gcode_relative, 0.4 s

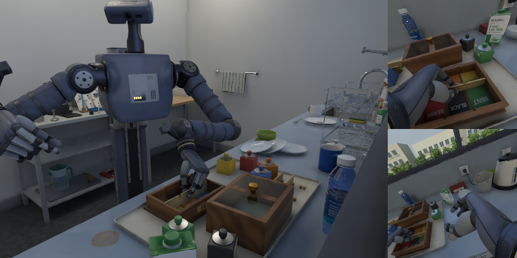R 499 -372 247, 17 80 -57, 98 -20 1, 18, tips 15 24 124, 15 70 125, 6 44 75, -10 40 66, -21 39 60. L 512 -39 38, 18 -43 -88, -94 -35 -2, 0, tips 15 -38 124, 16 -53 126, 6 -45 63, -10 -43 56, -22 -42 51. Base. Camera 1123 -412 431, -81 53 -26, 54 84 0

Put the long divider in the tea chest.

T1 G91 G1 X0.0 Y0.0 Z0.0 A0.0 B0.0 C0.0 S18.1
T2 G91 G1 X0.0 Y0.0 Z0.0 A0.0 B0.0 C0.0 S4.7
T2 M100 (thumb) -0.8 10.6 1.2
T2 M100 (index) -1.6 -11.2 1.3
T2 M100 (middle) 0.0 0.0 1.1
T2 M100 (ring) 0.1 0.6 1.2
